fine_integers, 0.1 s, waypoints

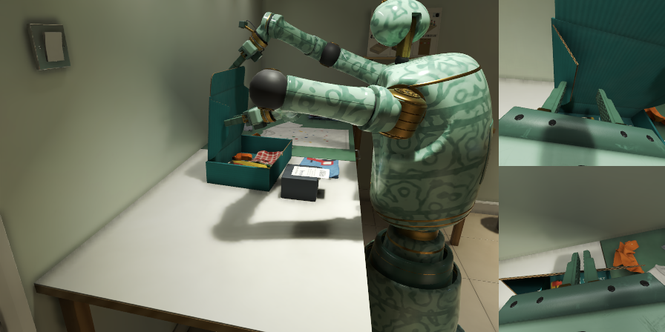R 703 -56 1146, 70 12 -71, 19 -98 2, 9. L 618 119 992, 95 2 -30, 1 -100 -1, 56. Base. Camera 91 1106 1266, 40 -84 -37, -91 -42 0
70334,-5643,114579,-28395,-2872,-11780,860,61765,11859,99206,-25239,-82,-18436,5618,0,0,0

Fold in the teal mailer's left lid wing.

70386,-5552,114470,-28363,-2944,-11793,935,62425,11492,99157,-25192,-303,-18400,5506,7,-72,-4
